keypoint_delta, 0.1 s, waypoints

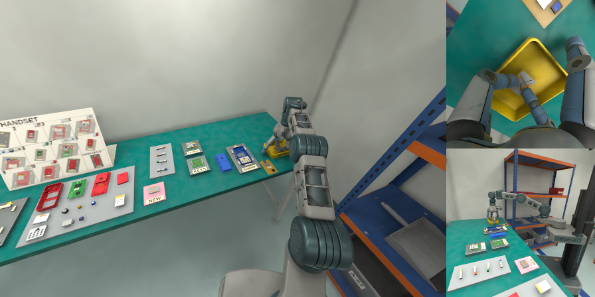R 314 618 696, 1 100 3, -35 -3 93, 14, tips 0 -17 155, 101 0 154, 0 15 155, -101 0 154. Camera 649, 0 67 74, 100 0 0

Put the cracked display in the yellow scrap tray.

R480460490510501473490499527t500487502i519500487m500515502r479500486
